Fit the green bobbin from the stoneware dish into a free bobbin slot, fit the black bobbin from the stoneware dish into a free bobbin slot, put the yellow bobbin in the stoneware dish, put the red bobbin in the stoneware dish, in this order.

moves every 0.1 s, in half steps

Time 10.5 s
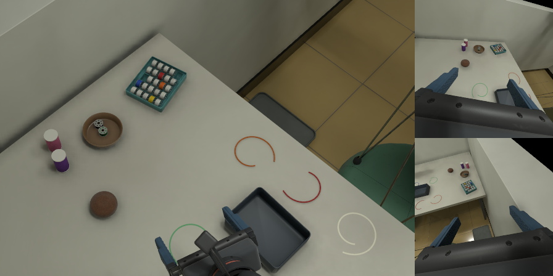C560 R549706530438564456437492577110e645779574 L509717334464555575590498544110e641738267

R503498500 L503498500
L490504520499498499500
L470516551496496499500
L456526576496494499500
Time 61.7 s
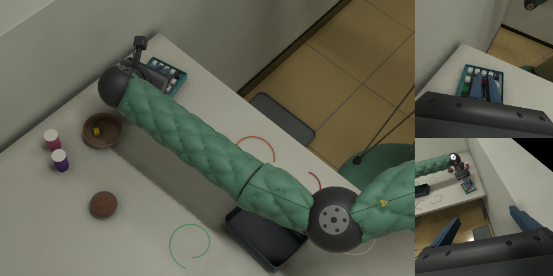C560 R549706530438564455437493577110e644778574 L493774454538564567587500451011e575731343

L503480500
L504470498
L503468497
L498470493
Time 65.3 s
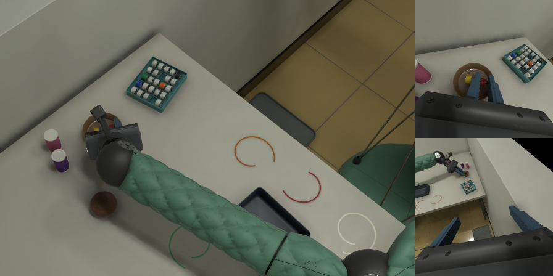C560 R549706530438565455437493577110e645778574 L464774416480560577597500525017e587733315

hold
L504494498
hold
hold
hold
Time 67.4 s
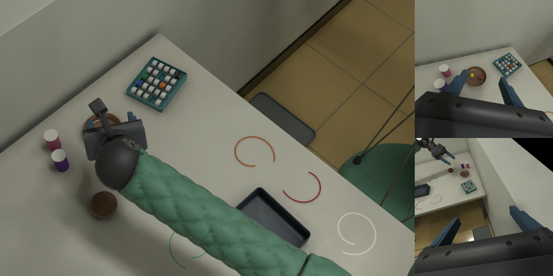C560 R549706530438564455437493577110e645778574 L468747402480561577597500525070e591721300

hold
hold
hold
hold
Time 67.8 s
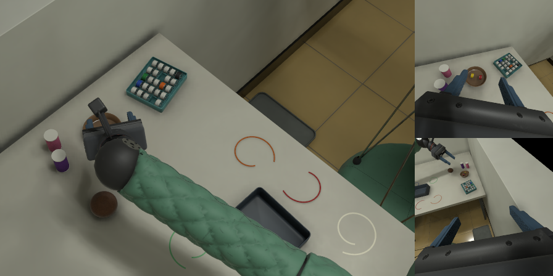C560 R549706530438564455437493577110e645778574 L468747402480561577597500525070e590721300

hold
hold
hold
hold
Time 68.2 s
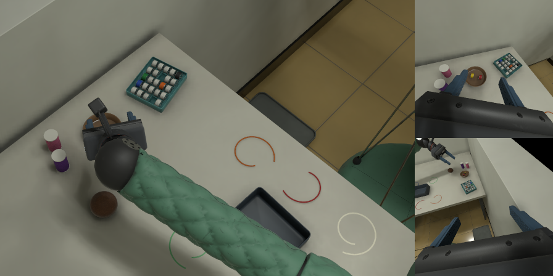C560 R549706530438564455437493577110e645778574 L468747402480561577597500525070e590721300

done
